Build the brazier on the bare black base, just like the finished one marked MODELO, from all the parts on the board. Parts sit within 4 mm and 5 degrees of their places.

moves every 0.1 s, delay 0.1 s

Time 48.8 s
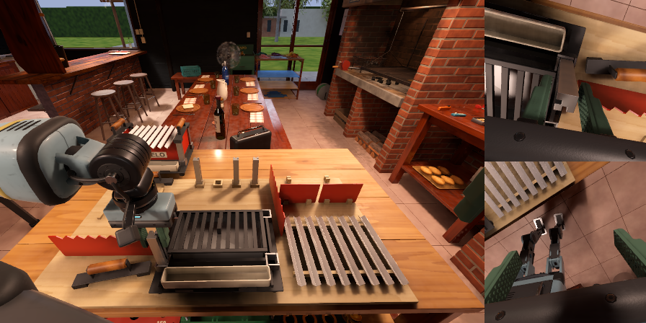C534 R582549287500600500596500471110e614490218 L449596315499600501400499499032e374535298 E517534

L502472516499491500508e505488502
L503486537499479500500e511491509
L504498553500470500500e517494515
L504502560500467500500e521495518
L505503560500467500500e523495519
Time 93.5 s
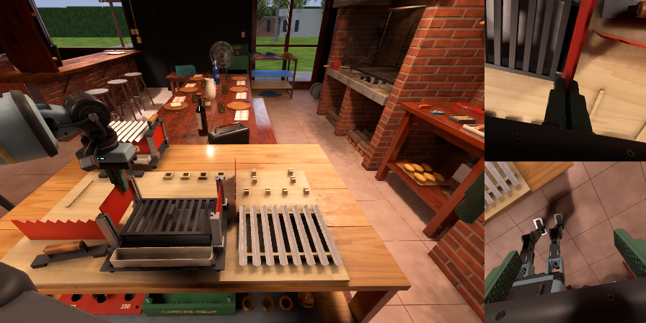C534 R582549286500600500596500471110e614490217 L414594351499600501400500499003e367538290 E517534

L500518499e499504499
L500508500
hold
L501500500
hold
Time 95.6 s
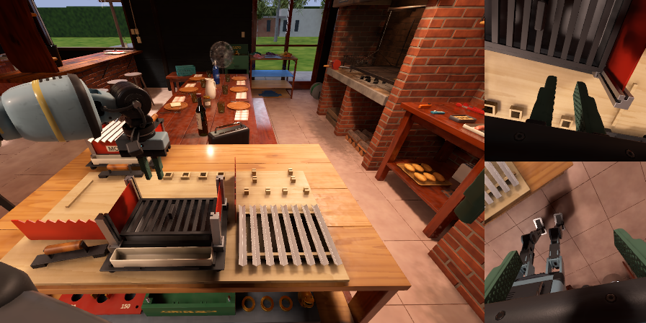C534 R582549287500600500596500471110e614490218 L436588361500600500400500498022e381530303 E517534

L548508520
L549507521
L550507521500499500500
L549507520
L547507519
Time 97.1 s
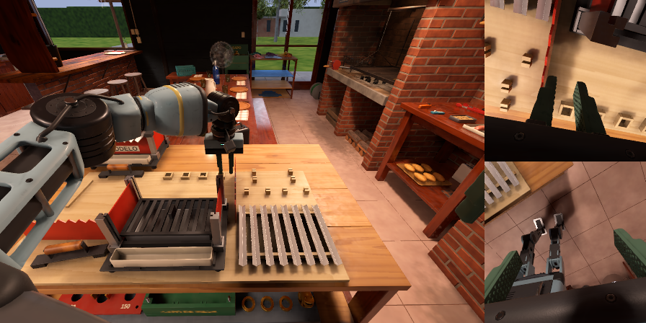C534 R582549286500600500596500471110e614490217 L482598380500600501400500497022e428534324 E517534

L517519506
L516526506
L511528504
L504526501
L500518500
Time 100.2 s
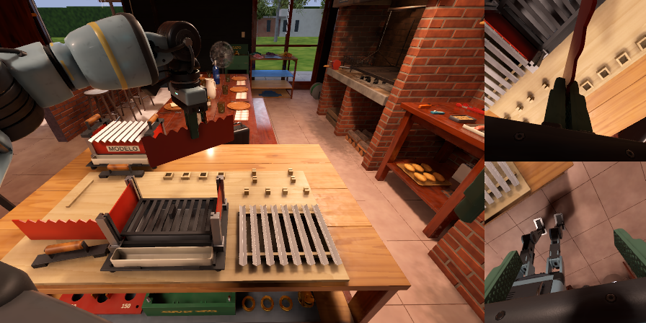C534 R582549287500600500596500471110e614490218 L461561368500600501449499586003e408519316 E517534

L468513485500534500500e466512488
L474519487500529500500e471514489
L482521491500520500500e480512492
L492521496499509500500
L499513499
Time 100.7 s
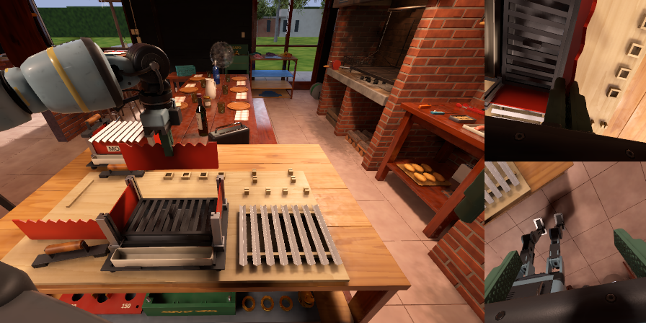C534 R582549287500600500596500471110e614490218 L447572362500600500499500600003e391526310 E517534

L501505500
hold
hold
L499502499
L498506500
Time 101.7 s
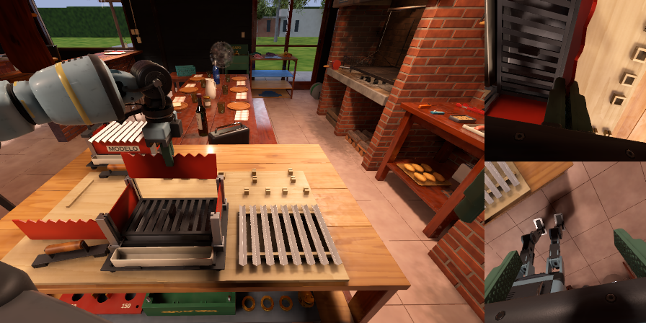C534 R582549287500600500596500471110e614490218 L446577362498600500499500600003e390529310 E517534

hold
L500492500
L500485500
L500486500
hold
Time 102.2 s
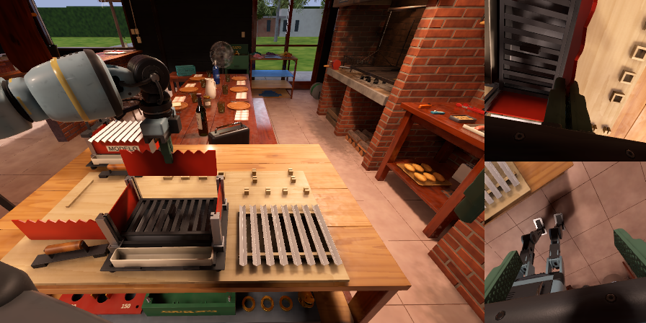C534 R582549287500600500596500471110e614490218 L446574362500600500499500600003e390528310 E517534

hold
hold
L500502501
L500505501500501499500
L500509500
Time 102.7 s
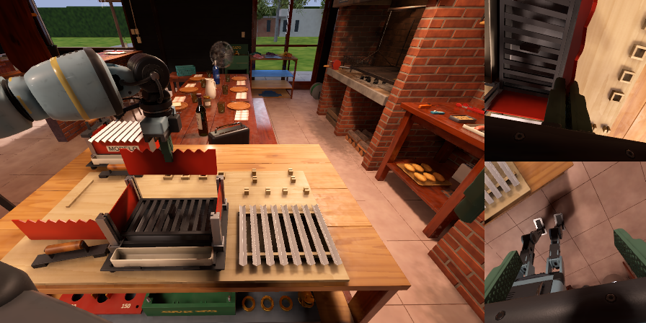C534 R582549287500600500596500471110e614490218 L446574362500600500499500600003e390528310 E517534

L500509500
L501506500
hold
hold
hold
L500505500
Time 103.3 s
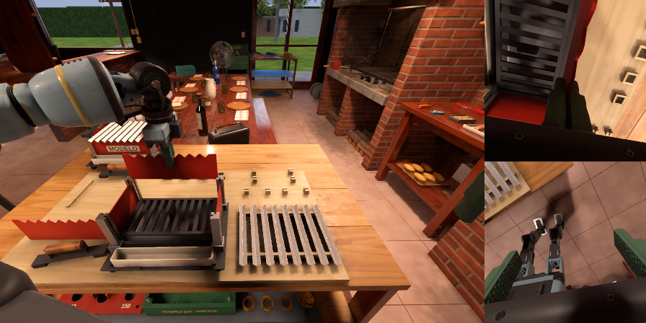C534 R582549287500600500596500471110e614490218 L446578362501600500500500600003e390530310 E517534

L500514500
L499525500
L500532500e497510500
L500535500501500499500e497510500
L500532500
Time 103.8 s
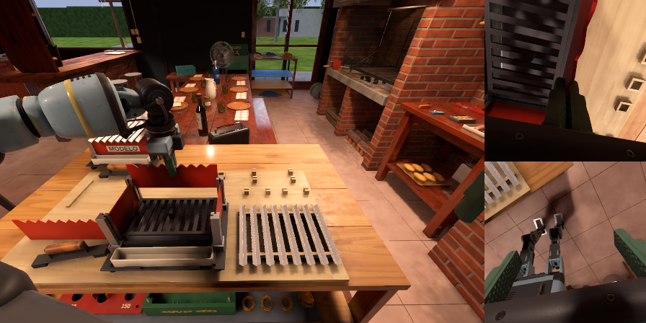C534 R582549287500600500596500471110e614490218 L446588362501600500500500600003e389533310 E517534

L499525500500500500500
L500517500
L500508500
hold
hold
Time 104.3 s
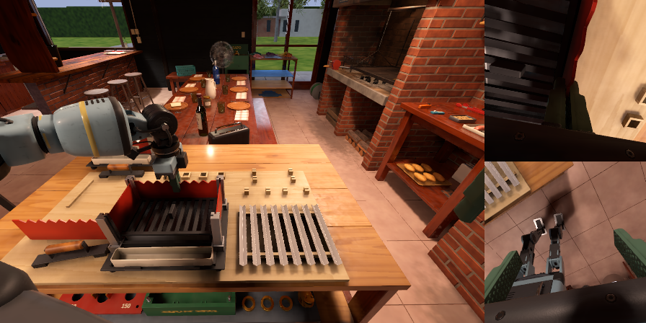C534 R582549287500600500596500471110e614490218 L446601362501600500500500600003e388538311 E517534

L500500500500500500512
hold
hold
hold
L500499500
L500490500
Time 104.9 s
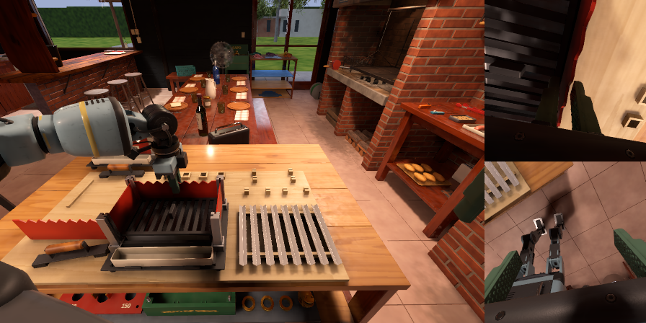C534 R582549287500600500596500471110e614490218 L446601363501600500500500600015e388538311 E517534

L500479499
L498469499
L494466498500500500507
L478473495
L461484491
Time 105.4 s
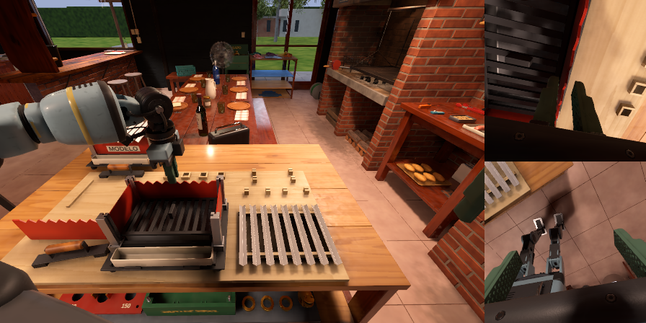C534 R582549287500600500596500471110e614490218 L445589362502600501500499600022e387534310 E517534

L451493489500500501500e469503474
L448499488e469504471
L448501488e470509470
L449502488
L449502488
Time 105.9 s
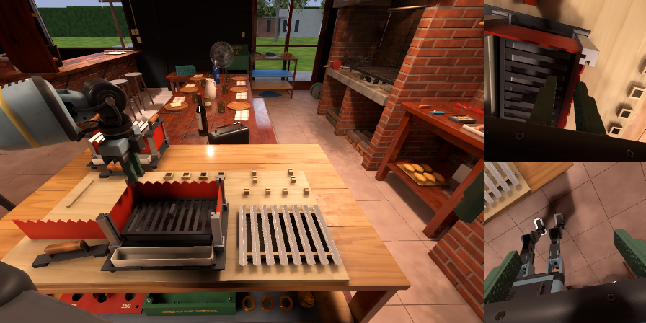C534 R582549287500600500596500471110e614490218 L417585355501600501500499600022e368538292 E517534

L448501488500500501500
L448501488
L448501489
L448502489500500501500
L450505489
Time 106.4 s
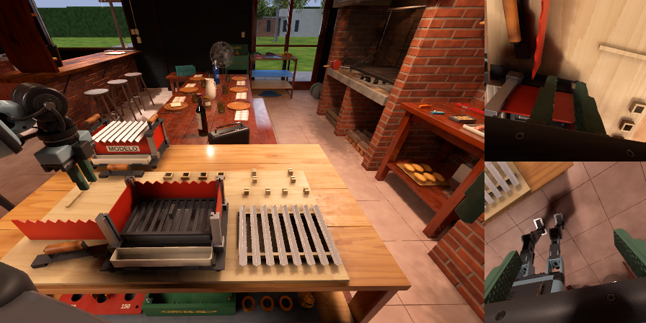C534 R582549286500600500596500471110e614490217 L391586349500600500500500600022e360544279 E517534

L458515491
L469524493
L483525496
L493520499
L498511500
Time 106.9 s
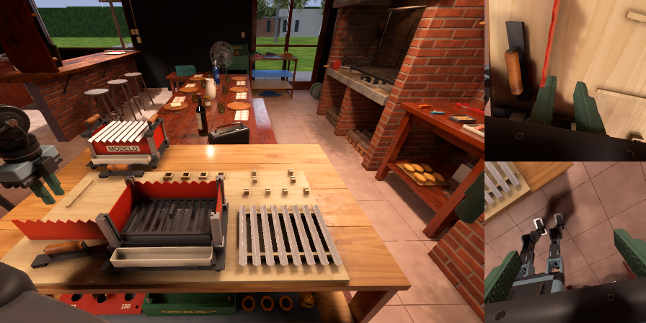C534 R582549286500600500596500471110e614490217 L371595344500600500500500600022e356549269 E517534

L500504500
hold
hold
L502505494
L504510487
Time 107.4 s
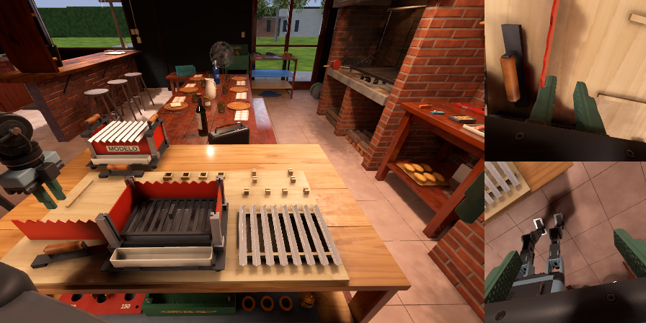C534 R582549286500600500596500471110e614490217 L370597344499600500500500600022e356549269 E517534

L505514482
L506517482
L504522488e497507490
L501525496e498505496
L500522500e499502500
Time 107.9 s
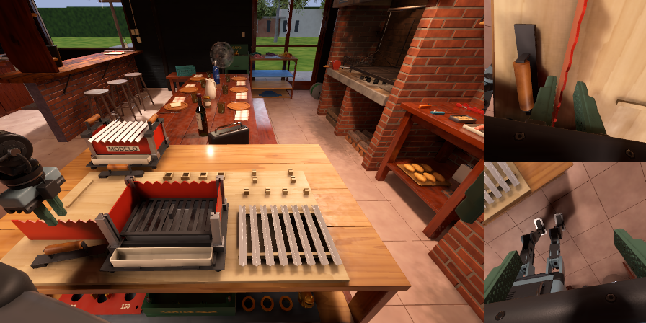C534 R581549286500600500596500471110e614490217 L373607335499600500500500600022e354552261 E517534

L500515501e499499501
L500510500e499500501
L500503500e500500500
Le500500500
hold
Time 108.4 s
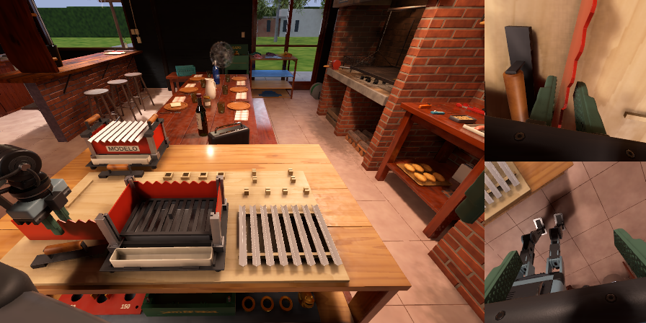C534 R582549286500600500596500471110e614490217 L373613336499600500500500600022e354552262 E517534

L500500500500499500478
L500500500
L500500500500500500500
hold
hold
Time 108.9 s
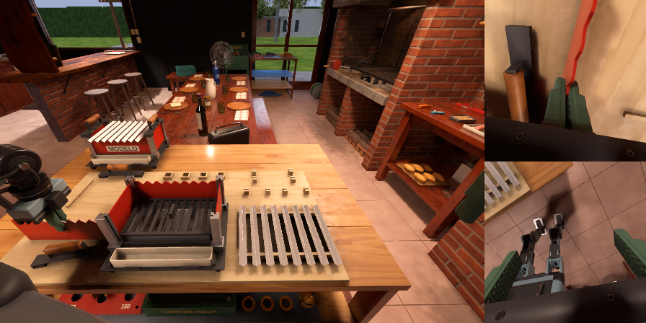C534 R582549286500600500596500471110e614490217 L373613336499600500499500600003e354552262 E517534

hold
Le500497501
hold
Re499499499 Le500492501
hold
Re500501501 Le500493500
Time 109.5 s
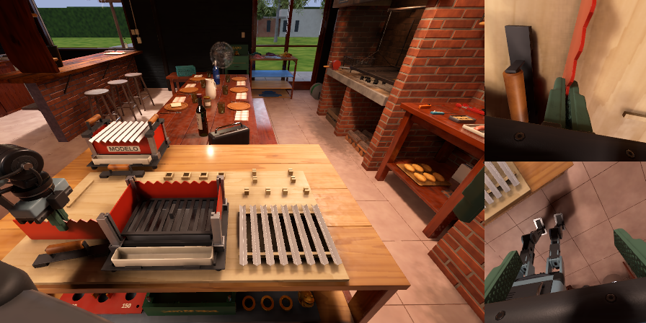C534 R582549287500600500596500471110e614489218 L373613336499600500499500600003e354550262 E517534

hold
Le501494501
hold
Re500500500 Le500493501
hold
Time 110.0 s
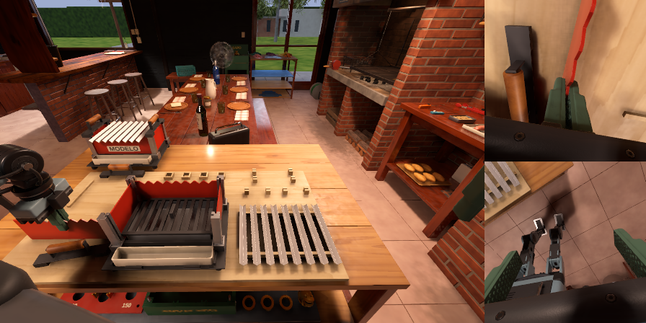C534 R582549287500600500596500471110e614489218 L373614337499600500499500600003e354548263 E517534

Le501494501
hold
Le501492501
hold
L500501499e501493502
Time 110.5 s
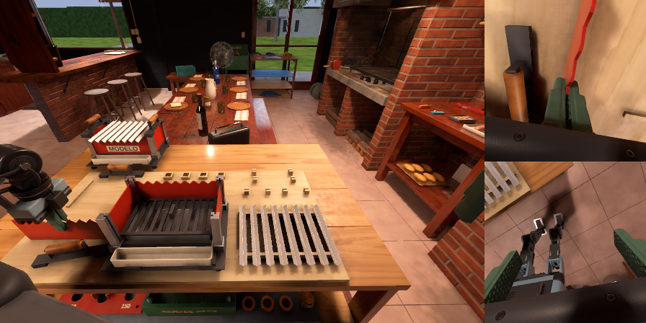C534 R582549286500600500596500471110e614489217 L373613336499600500499500600003e354544263 E517534

Le501492502
hold
Le501495502
hold
Le502491504
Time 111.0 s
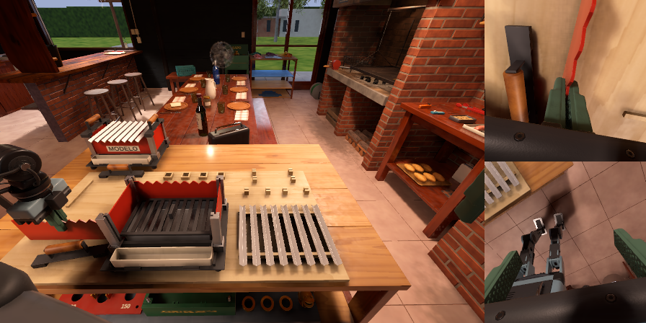C534 R582549287500600500596500471110e614490217 L373613336499600501499499600003e354540263 E517534

hold
Le502491503
Le502490502
Le503488504
L500494499
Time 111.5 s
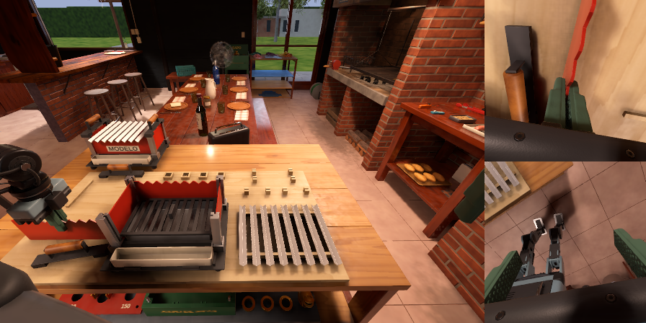C534 R582549287500600500596500471110e614490218 L373613337499600501500499600003e356534265 E517534

L500484499
L501468501500500500500
L502454500
L504447499
L508446499
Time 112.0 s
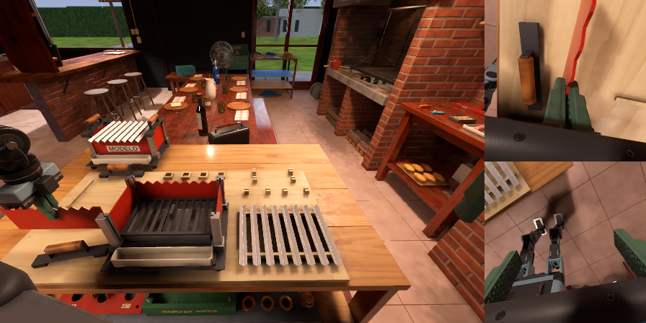C534 R582549287500600500596500471110e614490218 L374595336499600500499500600003e356529262 E517534

L512446499
L518447498
L525452497e503497508
L532457495e505492510
L540464494e510476508
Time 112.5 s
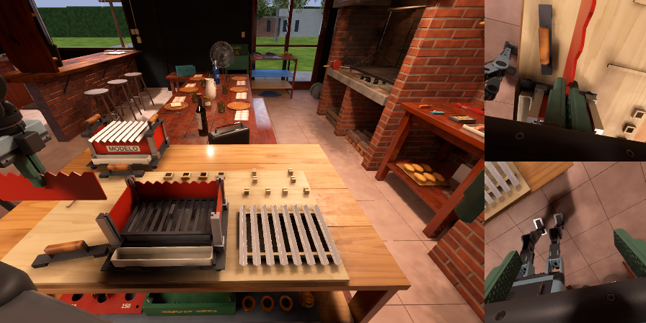C534 R582549287500600500596500471110e614490218 L384570335499600500499500600003e357526263 E517534

L547472494e515466509
L552483493e517467510
L554491493
L554499493
L554505493e520479518
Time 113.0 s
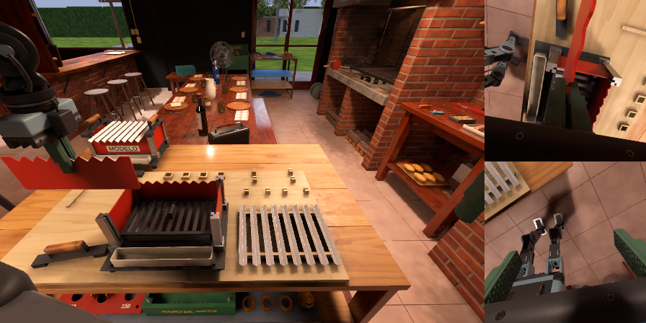C534 R582549287500600500596500471110e614489217 L413560331499600500499500600003e367508270 E517534

L554510492
L554513492
L551514493
L547515494
L534516496
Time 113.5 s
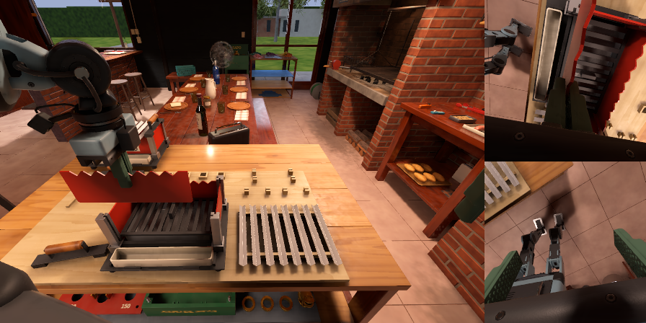C534 R582549287500600500596500471110e614489217 L439566328499600501500499600003e379498279 E517534

L519517498
L508512500
hold
L500500500
hold
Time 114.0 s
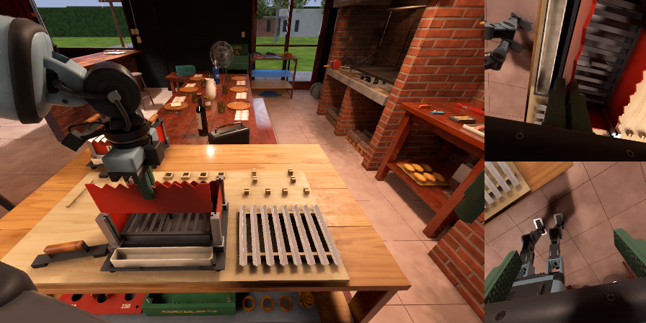C534 R582549287500600500596500471110e614490217 L447573327500600501500499600003e387495285 E517534

hold
L500501500
L499505500
L499508500
L500510500
L500507500
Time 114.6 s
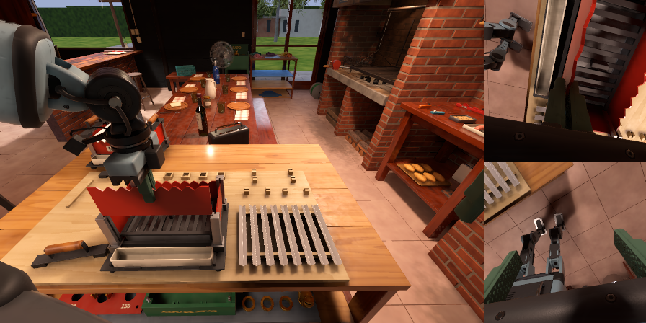C534 R582549287500600500596500471110e614490217 L447576327500600501500499600003e387496286 E517534

L500502500
L500499500
hold
hold
L500501500
L500506501
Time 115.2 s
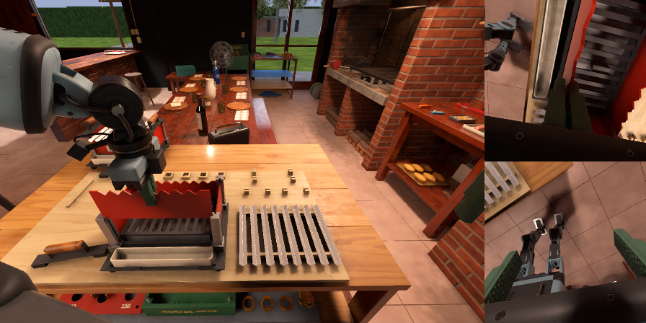C534 R582549287500600500596500471110e614490217 L447578327500600501500499600003e387496286 E517534

L500516500
L500528500
L500535500
L500537500
L500531499
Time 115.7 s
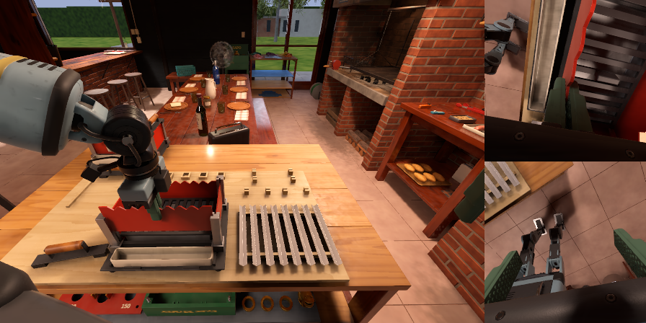C534 R582549287500600500596500471110e614490217 L447594328500600501500499600003e390500293 E517534

L500523499500499500500
L500513500
hold
hold
hold
L500501500500500500512
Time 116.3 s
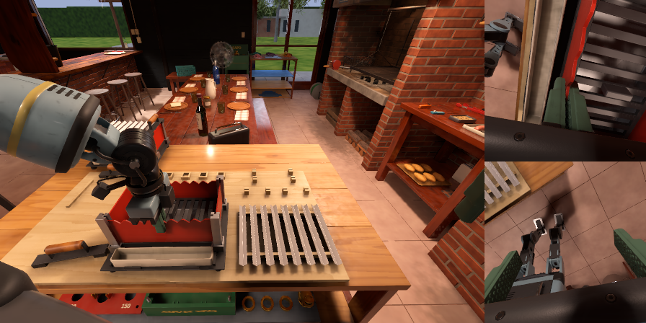C534 R582549287500600500596500471110e614490218 L447601328500600501499499600003e391502297 E517534

hold
hold
hold
L500498500
L500490500
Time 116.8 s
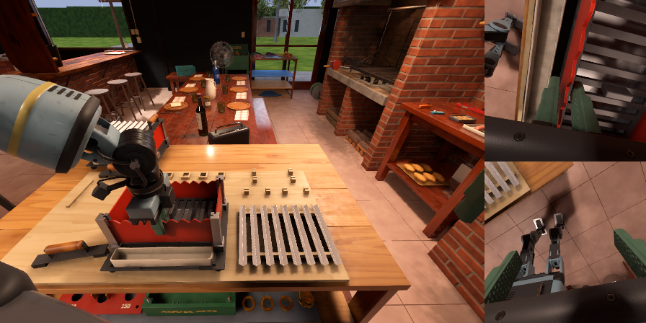C534 R582549287500600500596500471110e614490218 L447601328499600501499499600015e391502296 E517534

L500481500
L500471500
L500465500
L500464500
L500468500
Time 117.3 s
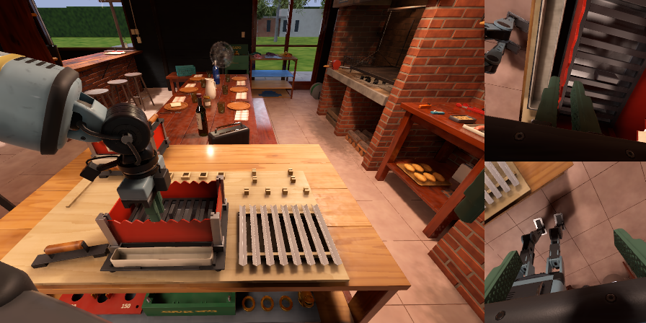C534 R582549287500600500596500471110e614490218 L447587328500600501499499600015e389498291 E517534

L500476500
L500484500
L500492500
hold
hold
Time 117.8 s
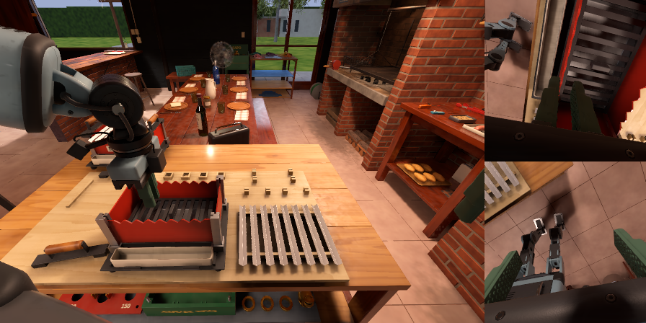C534 R582549287500600500596500471110e614490218 L447577327500600501499499600015e387496286 E517534

hold
L499499500
L497499501
L494498501
L492497501501500499500
L490496500
L487495500501500500500e491501490
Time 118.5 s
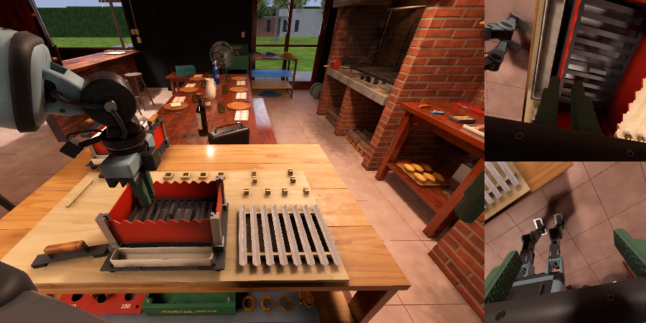C534 R582549287500600500596500471110e614490217 L443576328501600502499498600015e383497284 E517534

L484495500501500500500e490500487
L483495500501500499500e486504486
L482495499501501499500e485507486
L481495498501501499500e484508485
L480496497501501498500e483510484
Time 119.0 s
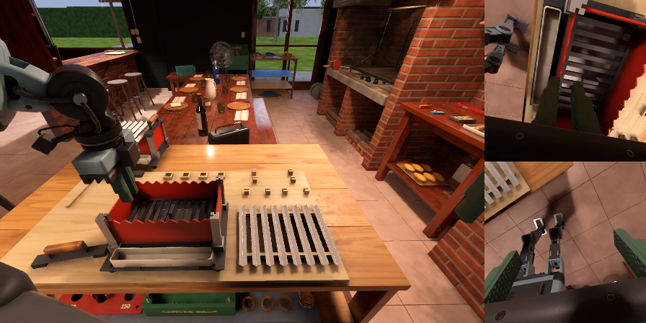C534 R582549286500600500596500471110e614490217 L434573327502600503500497600015e376500276 E517534

L481496496501502498500e482511483
L481498494500503498500e483514485
L483499494499503497500e482517485
L484500494500504496500e482520485
L486503493500505496500
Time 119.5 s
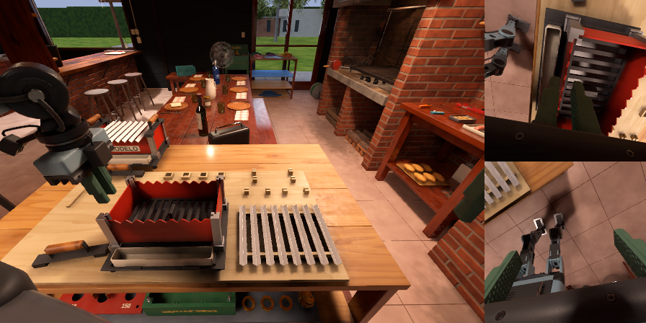C534 R582549287500600500596500471110e614490218 L425572325508600503504496600015e367507269 E517534

L489504492500506496500
L492505491499508496500e486525491
L495506492499510495500e487529494
L499507493499511495500e489529498
L502507493500512495500e491529500
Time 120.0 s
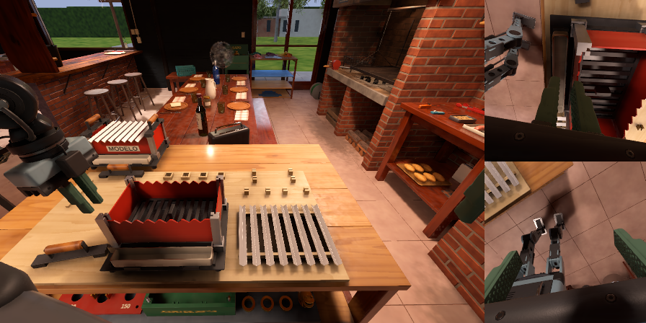C534 R582549287500600500596500471110e614490218 L420575320517598501519496598015e359520263 E517534

L505508493500513495500e492532503
L508507494500514496500e495531508
L510506495501515497500e499528512
L513506495501517497500e500526513
L515505496502518497500e504524517
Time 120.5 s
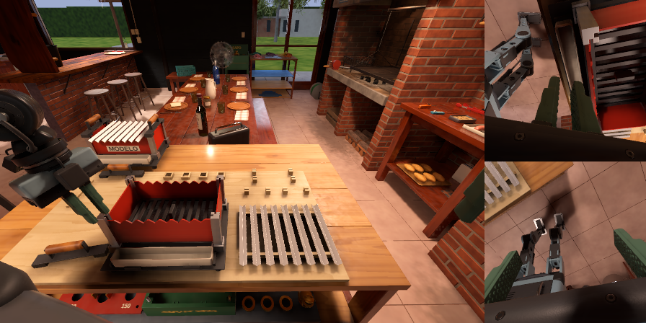C534 R582549287500600500596500471110e614490218 L424579317525597496544493590015e356537266 E517534

L516504497502518498500e505522519
L516502497503519498500e507517519
L517501497503519499500e508514521
L517498498503519500500e510512523
L518498498504521502500e512510526
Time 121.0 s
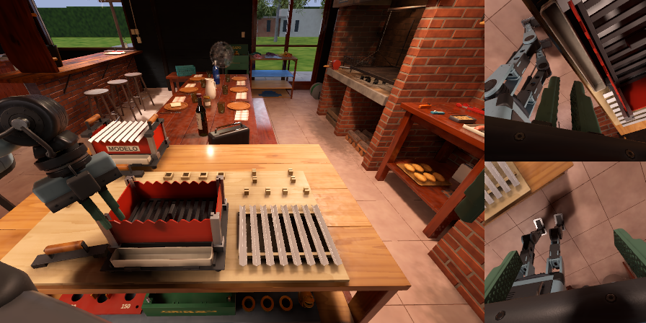C534 R582549286500600500596500471110e614489217 L432580315525596491571488569015e358547275 E517534

L516497498505520502500e513505523
L514497498504518503500e512501521
L513496499504517504500e512499521
L511495500505516504500e513497519
L510495500504515504500e512495517
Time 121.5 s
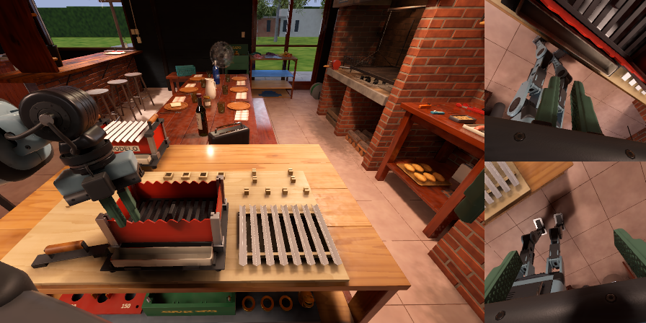C534 R582549287500600500596500471110e614489218 L442578315515598492593488535015e366549290 E517534

L509495499504514504500e512494516
L508495500504513504500e511493514
L506495500504512505500e511492513
L505495500504510505500e509492511
L504496500503508504500e508493509
